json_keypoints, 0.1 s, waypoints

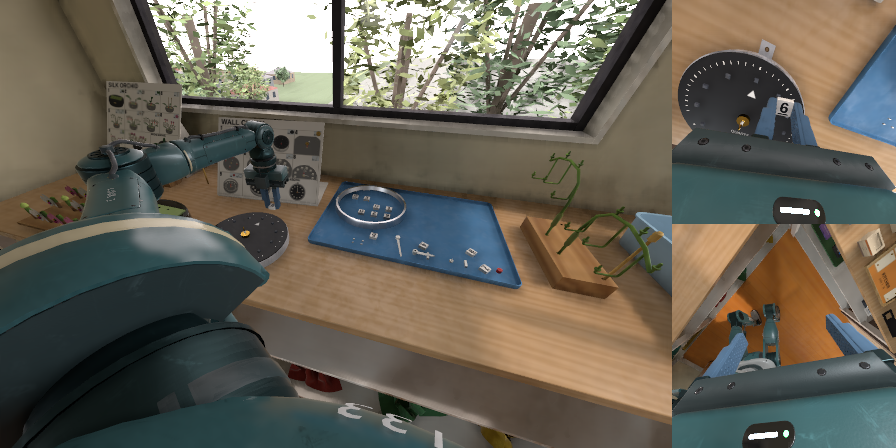R 349 -312 404, 0 0 -100, 0 -100 0, 110. L 376 624 98, 0 0 -100, 59 -81 0, 21. Base. Head 45 38. Camera 90 61 489, 56 56 -62, 71 -71 0
{"right": {"points": [349.3, -312.4, 523.8, 349.3, -247.3, 403.9, 349.2, -377.3, 403.7]}, "left": {"points": [375.1, 623.6, 218.4, 387.8, 607.2, 98.4, 363.6, 640.4, 98.3]}, "base": [0.0, 0.0, 0.000], "head": [0.786, 0.664]}

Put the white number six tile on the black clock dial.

{"right": {"points": [349.6, -312.3, 524.2, 349.6, -247.1, 404.3, 349.6, -377.1, 404.1]}, "left": {"points": [370.0, 622.7, 218.8, 379.2, 611.0, 98.8, 361.6, 634.7, 98.8]}}
